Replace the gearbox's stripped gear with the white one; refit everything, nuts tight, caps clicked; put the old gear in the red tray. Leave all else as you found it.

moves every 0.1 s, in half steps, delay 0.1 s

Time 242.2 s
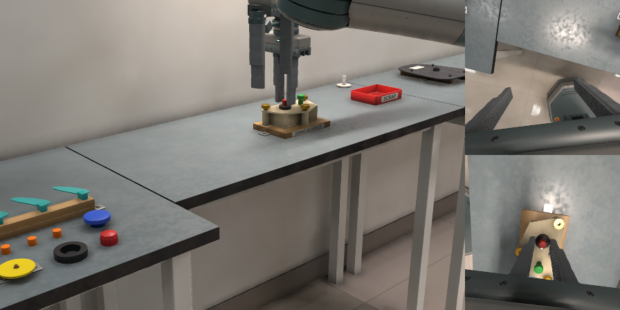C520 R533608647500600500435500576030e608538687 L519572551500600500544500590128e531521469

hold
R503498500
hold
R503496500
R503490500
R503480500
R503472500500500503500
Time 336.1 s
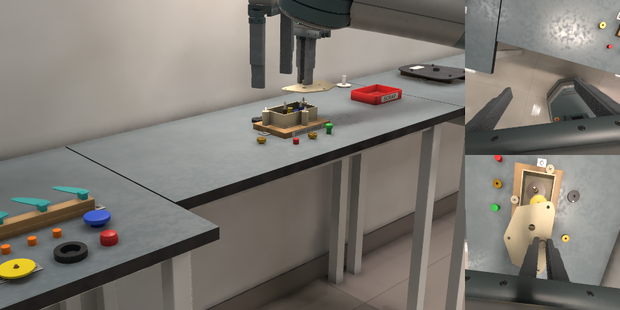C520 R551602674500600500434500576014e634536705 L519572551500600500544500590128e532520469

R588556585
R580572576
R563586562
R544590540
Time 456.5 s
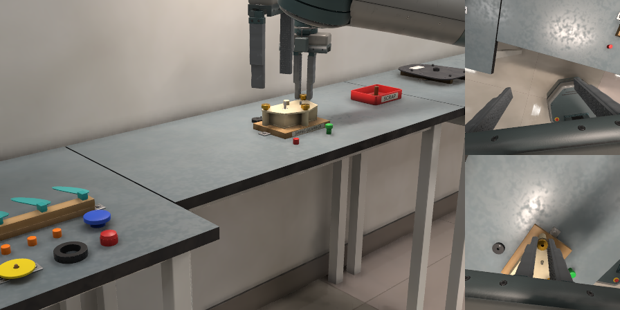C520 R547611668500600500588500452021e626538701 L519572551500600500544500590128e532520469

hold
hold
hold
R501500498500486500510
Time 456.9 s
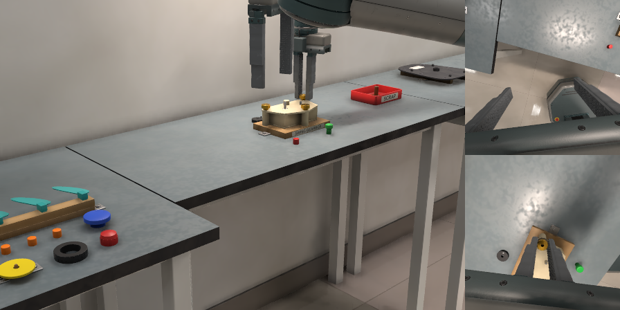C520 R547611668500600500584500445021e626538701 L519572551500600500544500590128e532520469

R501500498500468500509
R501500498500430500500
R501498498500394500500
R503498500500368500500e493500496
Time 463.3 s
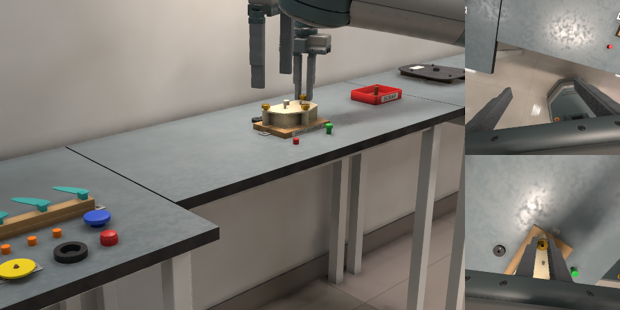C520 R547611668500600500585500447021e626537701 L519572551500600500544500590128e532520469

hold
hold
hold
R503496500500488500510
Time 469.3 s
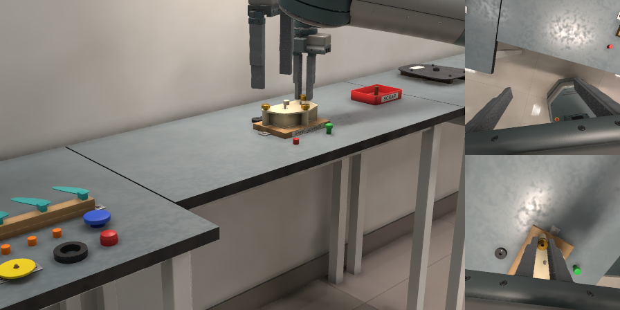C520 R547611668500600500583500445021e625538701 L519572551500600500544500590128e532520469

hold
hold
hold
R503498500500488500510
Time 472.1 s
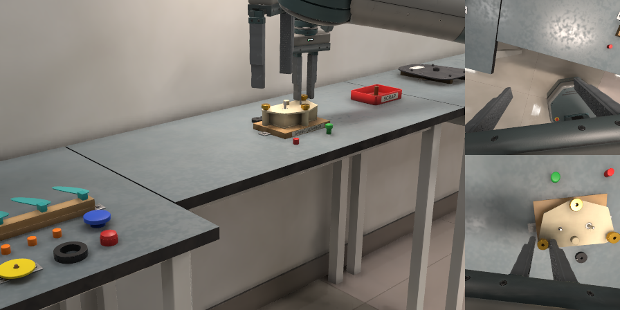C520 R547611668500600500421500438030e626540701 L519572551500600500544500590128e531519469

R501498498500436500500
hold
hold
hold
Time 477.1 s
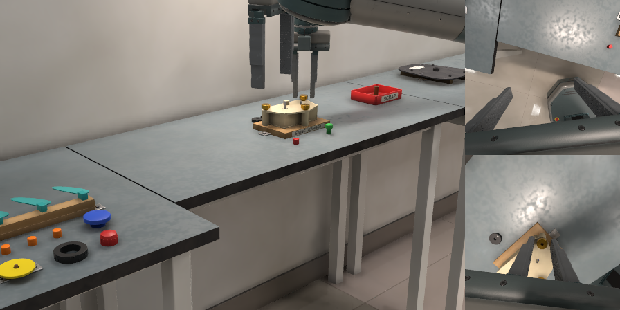C520 R547608668500600500599500486034e626538701 L519572551500600500544500590128e531519469

R530478434500376500500
R535494422500358500500
R538506419500354500500e487504491
R536514418500352500500e487504491
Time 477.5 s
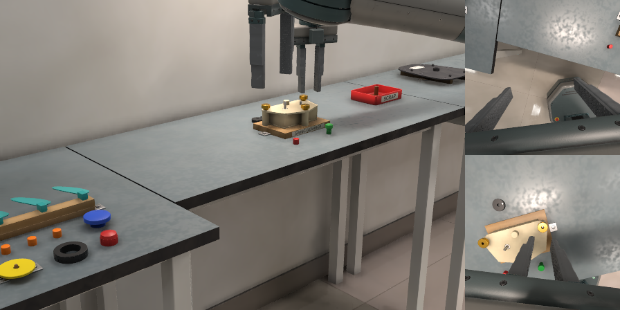C520 R551604658500600500588500548034e625537700 L519572551500600500544500590128e531519469

R538522419498350499500
R536528421498350499500
R535538425498350499500
R532544432498350499500
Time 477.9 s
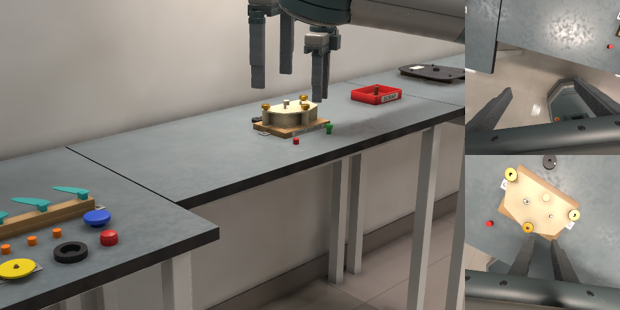C520 R556608645500600500526500597034e622539698 L519572551500600500544500590128e531519469

R524546450498350499500
R517540467500358500500e489522491
R509528484499396502500e494514495 Le499500502
R504514493499440502500
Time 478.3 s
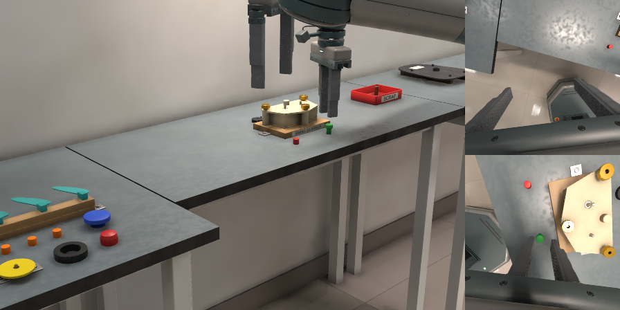C520 R560615637500600500449500586034e620543697 L519572551500600500544500590128e531518469

hold
hold
R503498500
hold
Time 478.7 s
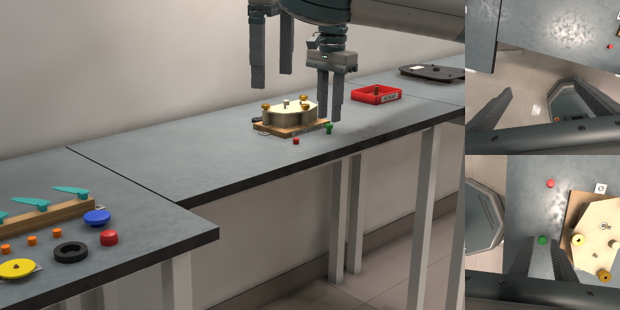C520 R560616637500600500435500576034e620543697 L519572551500600500544500590128e532519469

R503500500
R503514500
R503530500
R503536500
R503532500
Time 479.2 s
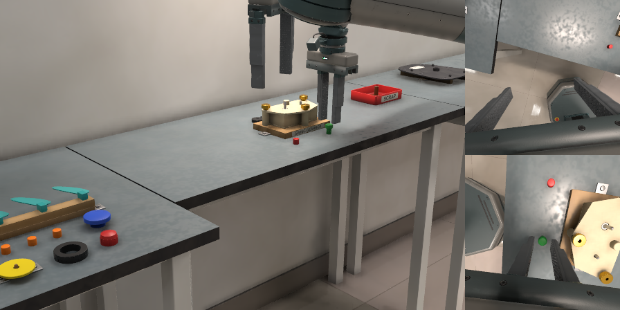C520 R560619637500600500435500576034e620545697 L519572551500600500544500590128e532519469

R502520501500500500500
hold
hold
hold
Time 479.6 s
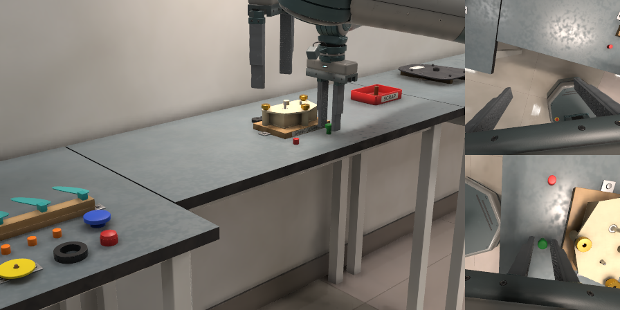C520 R560623637500600500435500576034e620547697 L519572551500600500544500590128e531519469

R501498498
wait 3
R503498500500500500466
hold
hold
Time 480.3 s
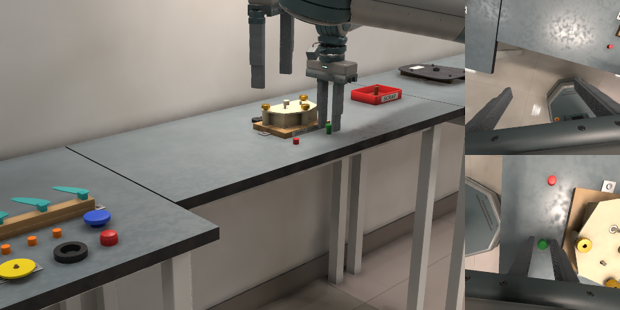C520 R560623637500600500435500576018e620547697 L519572551500600500544500590128e531519469

hold
R502488501
R500468503
R494440510
R485414521
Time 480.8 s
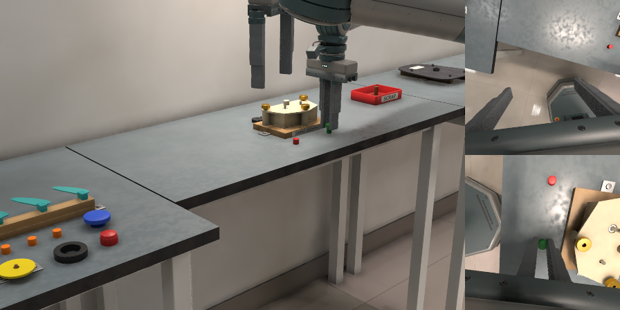C520 R560620637500600500435500576018e620545697 L519572551500600500544500590128e531519469

R472402536
R457406553
R443424570
R433450582
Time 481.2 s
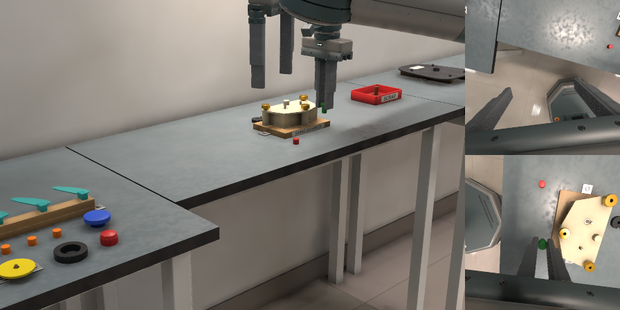C520 R555606643500600500435500576018e621537697 L519572551500600500544500590128e532519469

R435476579
R449502567
R467512545
R484512525
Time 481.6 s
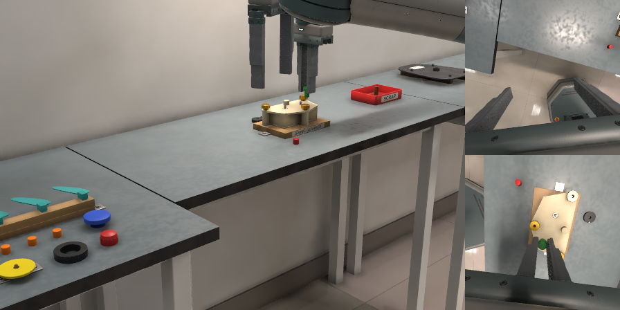C520 R545603654501600499435501576018e619537696 L519572551500600500544500590128e532519469

hold
hold
hold
R501502498
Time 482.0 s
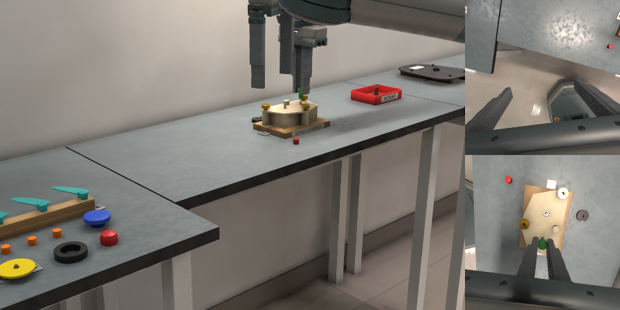C520 R544604657500600500435500576018e619537696 L519572551500600500544500590128e532519469

R501504498
R501510498e495498496
R501514498e497500497
R501516498e497504497
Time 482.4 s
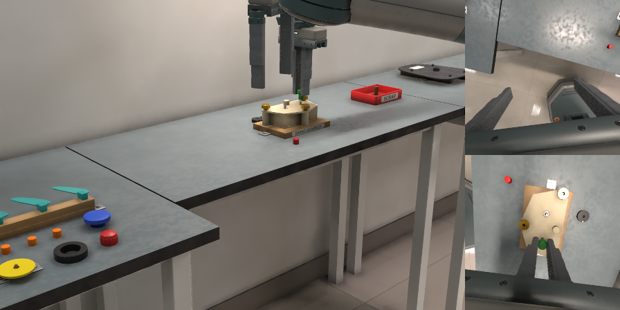C520 R544606656500600500435500576018e619537696 L519572551500600500544500590128e532519469

R501516498e495512496 Le497502503
hold
hold
R502502501
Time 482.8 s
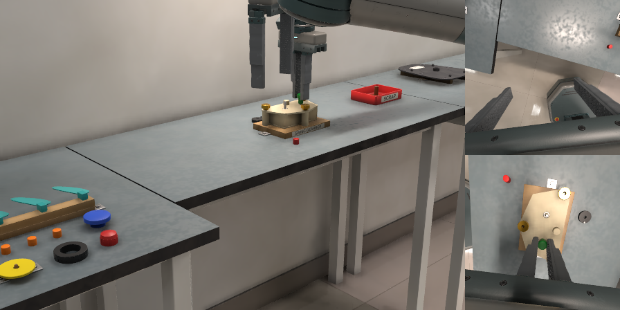C520 R544608656500600500435500576018e619538696 L519572551500600500544500590128e531519469

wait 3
R503500500
R503504500
R503514500
R503524500
R503528500
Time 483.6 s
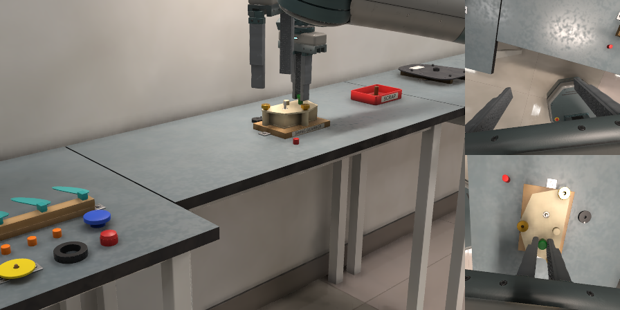C520 R544608656500600500435500576018e619539696 L519572551500600500544500590128e531519469

R503530500
hold
hold
R503518500
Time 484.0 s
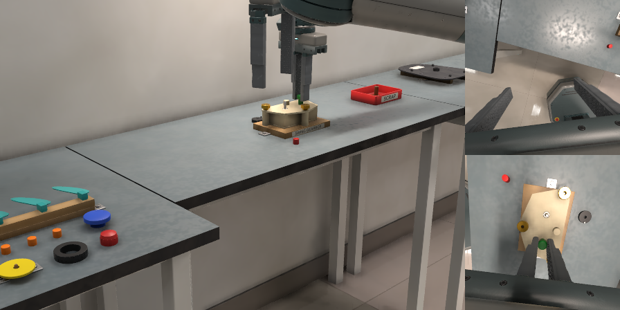C520 R544608656500600500435500576018e619539696 L520572551500600500544500590128e531520469

R503508500
R503500500
R503496500
hold
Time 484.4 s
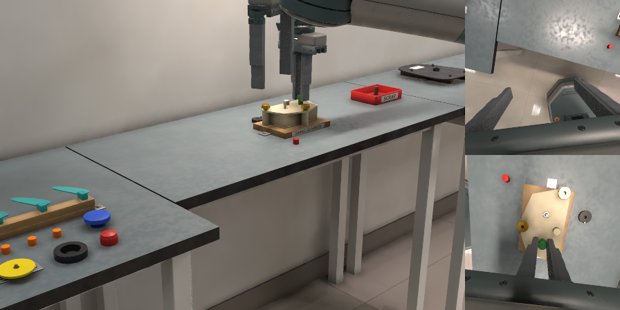C520 R544608656500600500435500576018e619539696 L519572551500600500544500590128e531520469

hold
R501494498
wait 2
R501494498500500500526
hold
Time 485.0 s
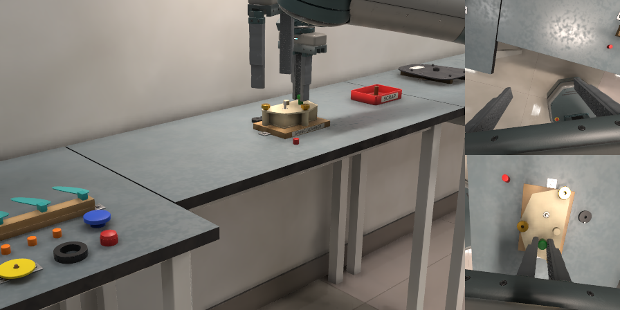C520 R544608656500600500435500576018e619539696 L519572551500600500544500590128e531519469

hold
hold
R502490501
R502470501
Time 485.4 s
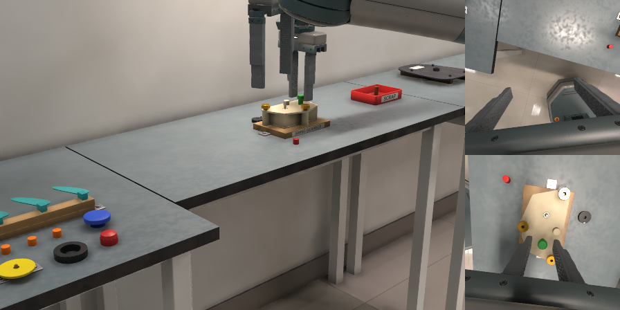C520 R544608656500600500435500576044e619538696 L519572551500600500544500590128e531519469

R482460509
R448466518
R413492528
R389520534
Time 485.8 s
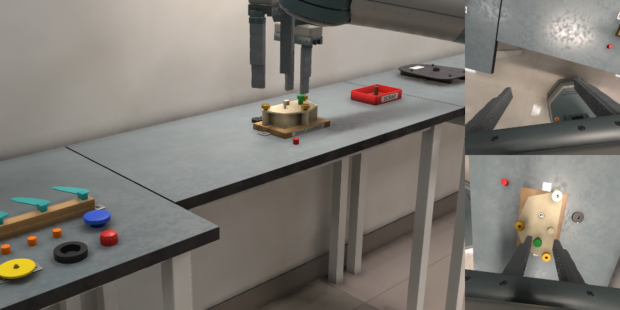C520 R537603659500600500435500576044e615536693 L519572551500600500544500590128e531519469

R385548536
R394570535
R414580529
R442578522
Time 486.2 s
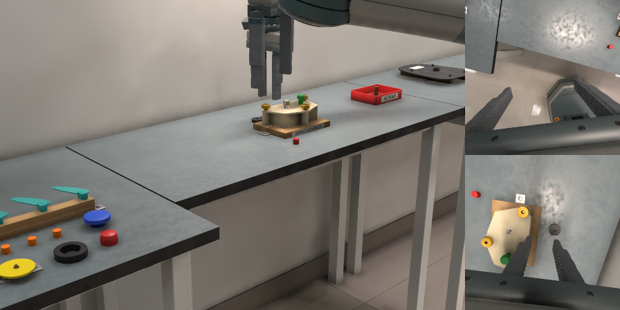C520 R520612664501600499435501576044e603541681 L519572551500600500544500590128e531519469

R468562512
hold
R496516502
hold
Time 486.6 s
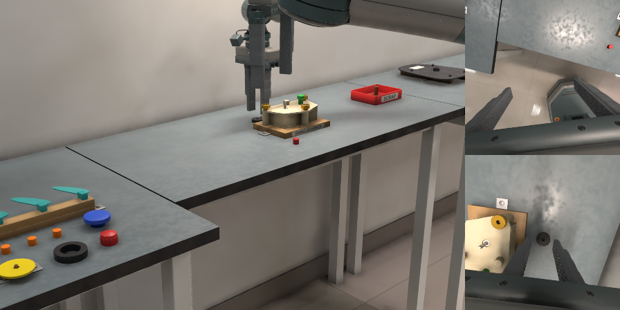C520 R516619665501600500435501576044e600546678 L519572551500600500544500590128e531519469

hold
hold
R502516501
R502530501
R502536501
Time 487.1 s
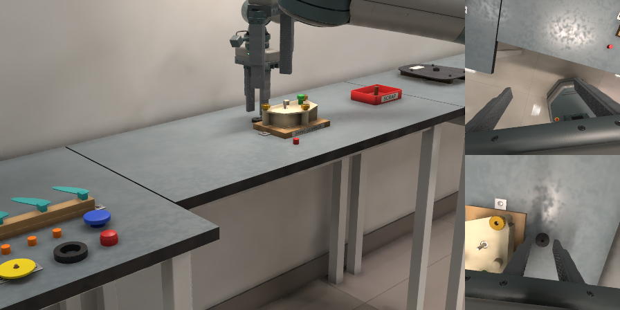C520 R515621665500600500435500576044e600547677 L519572551500600500544500590128e531519469

R503530500
R503518500
hold
hold
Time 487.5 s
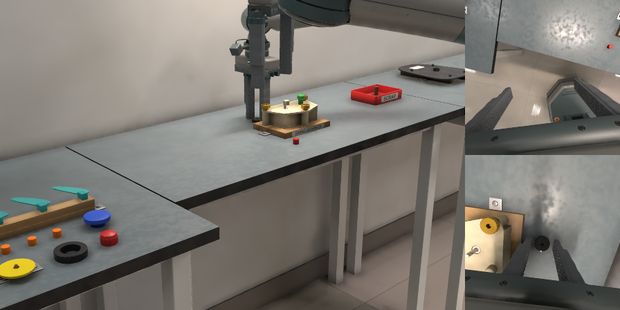C520 R515625665500600500435500576044e600549677 L519572551500600500544500590128e531519469

hold
R503498500500500500460
R503498500500500500460
R503498500500500500460
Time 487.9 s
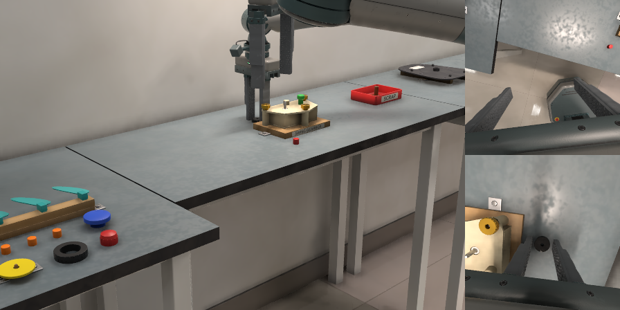C520 R515626666500600500435500576031e600549677 L519572551500600500544500590128e531519469

R503498500500500500490
R503494500500500500490
R504478498500500500490
R508456494
R517430483
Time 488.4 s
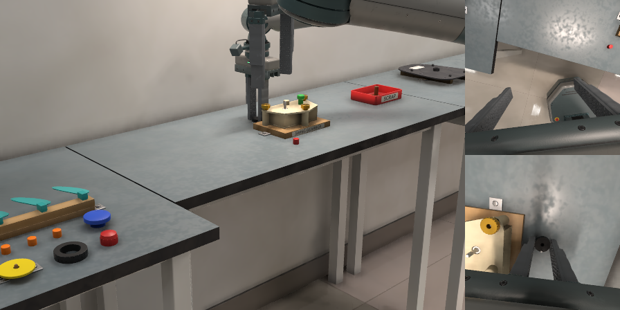C520 R515623665500600500435500576031e600548677 L519572551500600500544500590128e531519469

R530412471
R546408455
R558414442
R568430432
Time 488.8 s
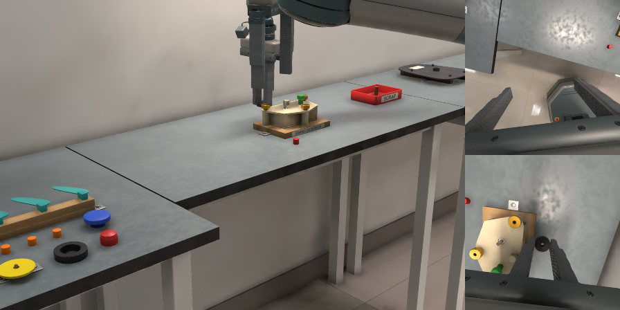C520 R521610659500600501435499576031e604540682 L519572551500600500544500590128e531519469

R572446425
R564472434
R551492449
R532504469e506496505
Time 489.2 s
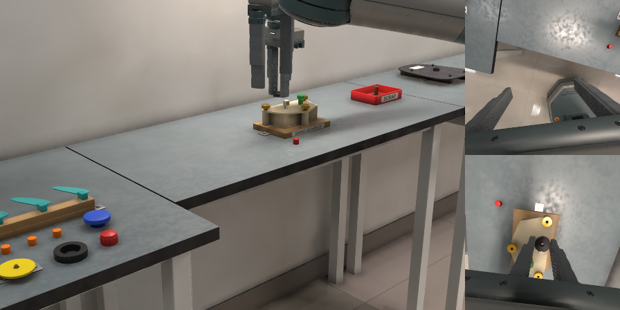C520 R531604649500600501435499576031e608537686 L519572551500600500544500590128e531519469

Re500502500
R508502494
hold
hold
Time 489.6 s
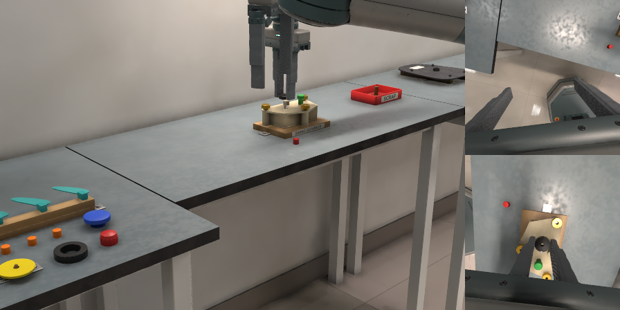C520 R532605647500600500435500576031e608537687 L519572551500600500544500590128e531519469

hold
R503500500
R503502500
R503508500
R502514501
R502518501
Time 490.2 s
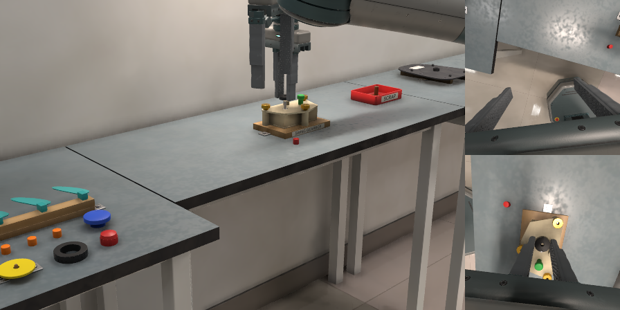C520 R533606647500600500435500576031e608538687 L519572551500600500544500590128e531519469

R502518501
R503512500
R503506500
hold
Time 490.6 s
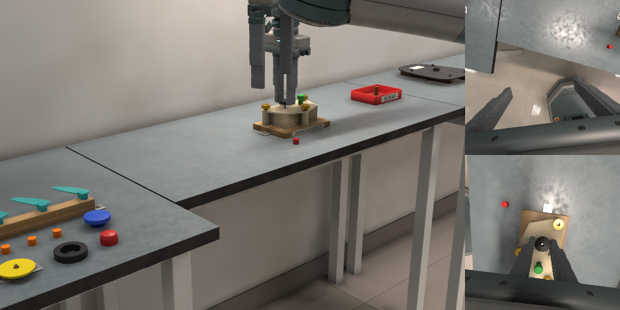C520 R533608647500600500435500576031e608539687 L519572551500600500544500590128e531519469

hold
hold
R502506501
R502514501
R502518501
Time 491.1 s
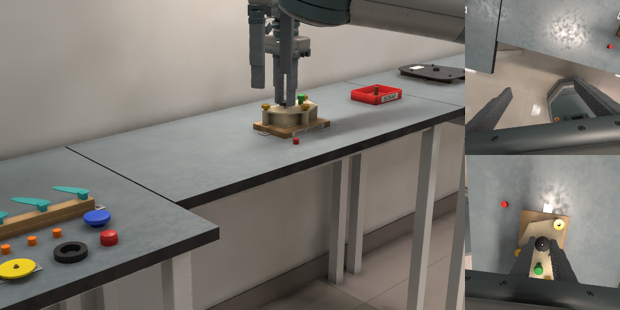C520 R533610647500600500435500576031e608540687 L519572551500600500544500590128e531519469

R501514498
hold
hold
R503500500
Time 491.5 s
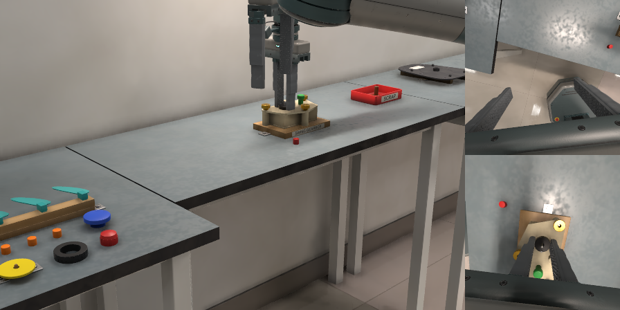C520 R532611647500600500435500576031e608541687 L519572551500600500544500590128e531519469

hold
hold
R503500500499500502510
hold
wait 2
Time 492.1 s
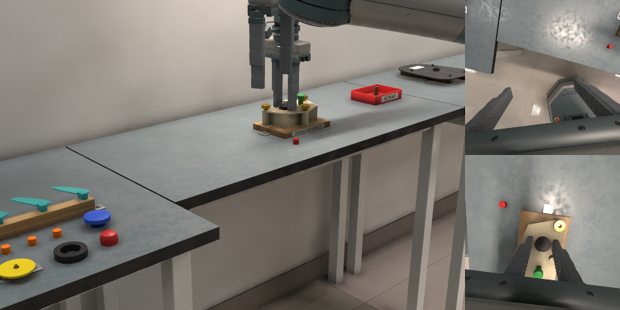C520 R533612647500600500435500576041e608541687 L519572551500600500544500590128e531519469

R502492501
R502484501
R502468501
R503454500
R507452480
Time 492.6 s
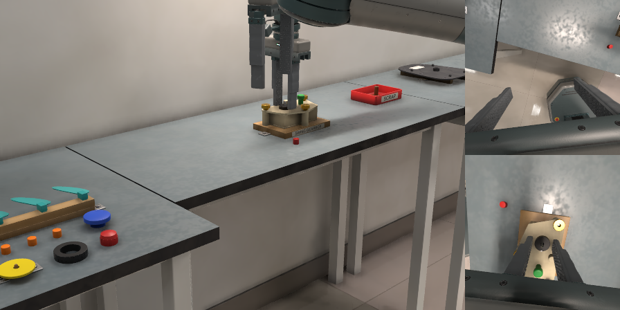C520 R532609647500600500435500576041e608539687 L519572551500600500544500590128e531519469

R511462444
R518486408
R521512383
R523540378
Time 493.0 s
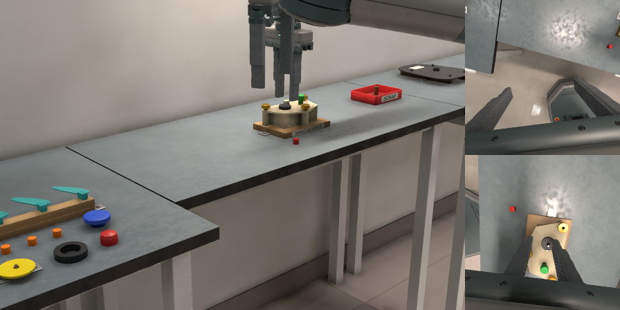C520 R534604638499600500435500576041e605537684 L519572551500600500544500590128e531519469

R522564382
R519574403
R514572431500500500500
R510554461
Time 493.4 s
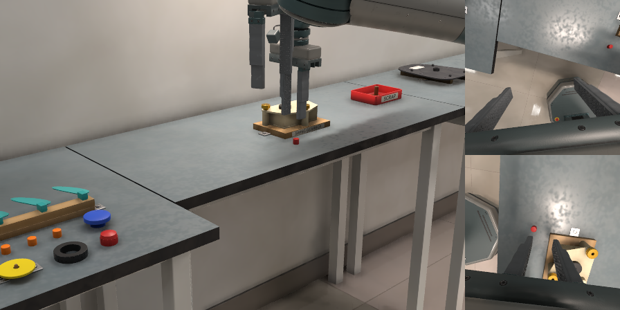C520 R537614620500600500435500576041e600543677 L519572551500600500544500590128e531519469

R507532482
hold
hold
hold
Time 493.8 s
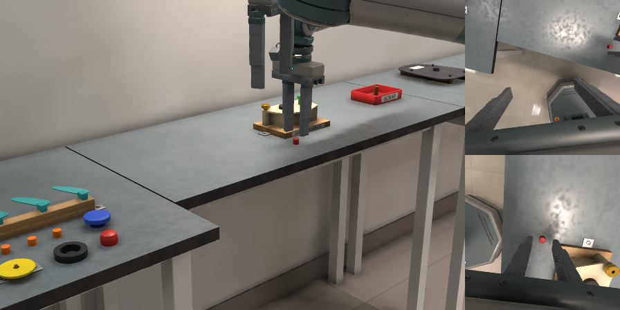C520 R537619617500600500435500576041e599546676 L519572551500600500544500590128e531519469

hold
R500516500e497506495
R500530500
R500534500
R503526500
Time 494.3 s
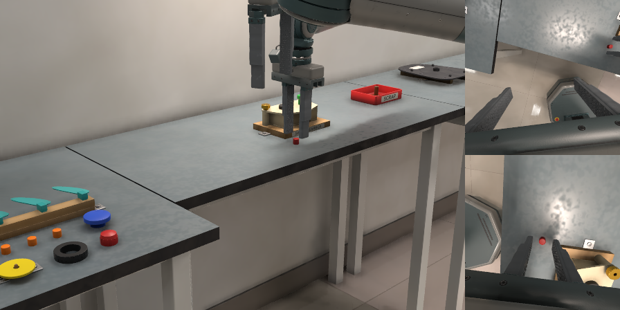C520 R537622617500600500435500576041e599547676 L519572551500600500544500590128e531519469

hold
hold
hold
hold
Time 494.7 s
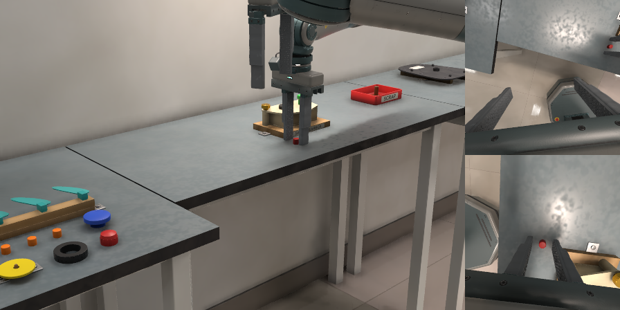C520 R537625617500600500435500576041e599548676 L519572551500600500544500590128e531519469

R502498501500498500460
hold
hold
hold
hold
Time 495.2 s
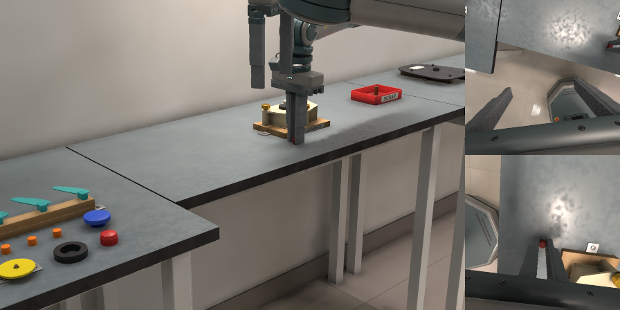C520 R537625617500600500434500575014e599548675 L519572551500600500544500590128e531519469

hold
R503488503
R502468507
R499442523
R495420546
R491412569
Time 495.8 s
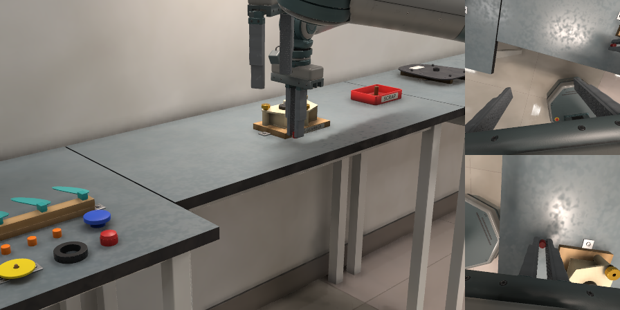C520 R537618620500600500434500575014e600544677 L519572551500600500544500590128e531519469

R489414590
R485426603
R485438613
R486458606
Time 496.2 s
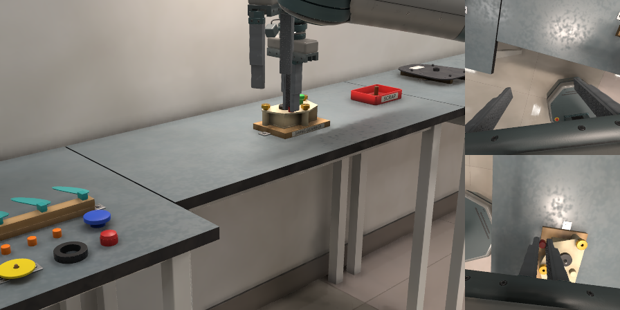C520 R534606635500600500434500575014e605537683 L519572551500600500544500590128e531519469

R487480589
R492496562
hold
hold
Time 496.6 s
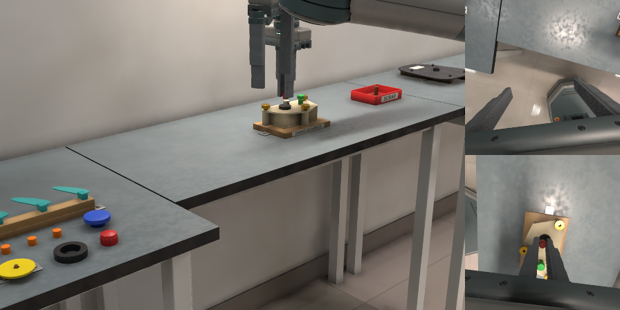C520 R532604646500600500434500575014e608536686 L519572551500600500544500590128e531519469

hold
R503498503
hold
hold
hold
